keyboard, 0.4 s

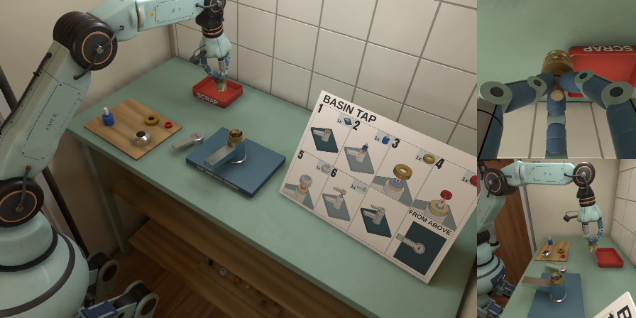R -55 651 1048, 9 99 12, -41 -7 91, 5, tips 0 -9 146, 10 6 146, -10 6 147. Base. Camera 823, 0 69 72, 100 0 0

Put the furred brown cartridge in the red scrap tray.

> a20 f30 w84 i3 l2 z7
